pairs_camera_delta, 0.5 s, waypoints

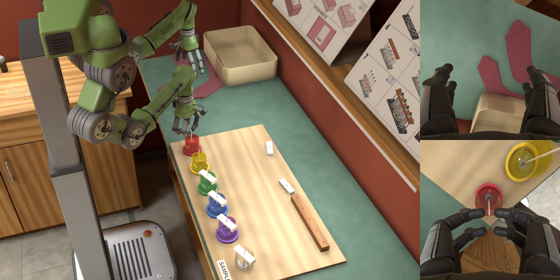R -89 -31 1886, 1 78 63, -46 56 -69, 12, tips 19 -14 130, 18 14 130, -18 14 130, -18 -14 130. L -90 -327 2128, 2 76 65, -54 -54 65, 126, tips 18 74 147, 18 -74 146, -18 -74 147, -18 74 147. Base. Camera 1301, -2 -76 -65

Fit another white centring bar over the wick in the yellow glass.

R: position x=+54 y=-1 z=-43 rotation rx=+0.1 ry=+3.8 rz=+2.9 grip=+21 thumb thumb_x=+0 thumb_y=-11 thumb_z=+1 index index_x=+0 index_y=+10 index_z=+1 middle middle_x=+0 middle_y=+10 middle_z=+1 ring ring_x=+0 ring_y=-10 ring_z=+1 | L: position x=+0 y=+0 z=+0 thumb thumb_x=+0 thumb_y=+0 thumb_z=+0 index index_x=+0 index_y=+0 index_z=+0 middle middle_x=+0 middle_y=+0 middle_z=+0 ring ring_x=+0 ring_y=+0 ring_z=+0 | base forward=+0 left=+0 turn_left=+0.0
